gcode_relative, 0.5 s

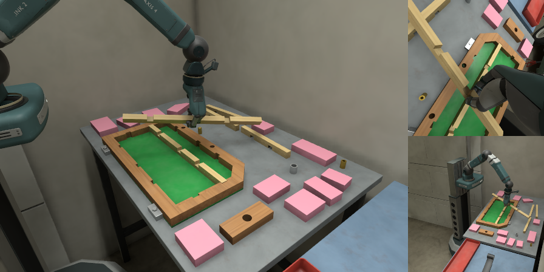R 575 -26 128, -13 61 -78, -6 -79 -61, 12, tips 18 31 124, 18 60 126, 4 58 125. Base. Camera 297 -835 524, 33 82 -48, 92 -39 -5

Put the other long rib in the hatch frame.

G91 G1 X-71.5 Y-3.9 Z0.2 A-5.7 B-0.8 C-37.3 S0.0
M100 (thumb) -1.6 0.0 0.1
